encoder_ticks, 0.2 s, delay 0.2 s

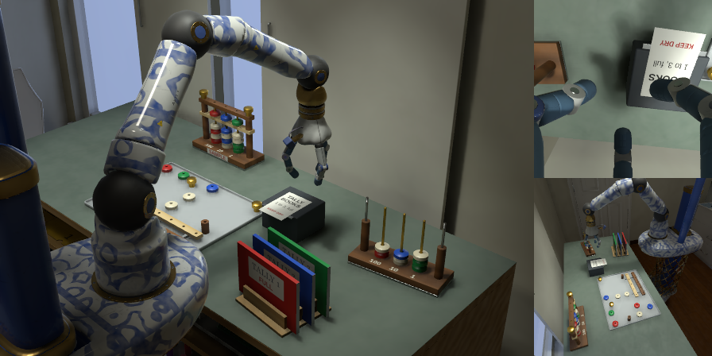R joints -23 42 -33 87 25 59 -84, 583 10 194, 0 0 -100, 38 93 0, 55, tips 0 -36 147, 31 18 147, -31 17 147. Torso joints 571. Base. Camera -578 -989 1029, 62 61 -49, 70 -72 -1
1783,2522,1668,3034,2335,2719,1088,55,0,-36,147,31,18,147,-31,17,147,571,0,0,2048

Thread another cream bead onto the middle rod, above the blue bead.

1640,2537,1686,3070,2347,2670,1224,55,0,-36,147,31,18,147,-31,18,147,571,0,0,2048
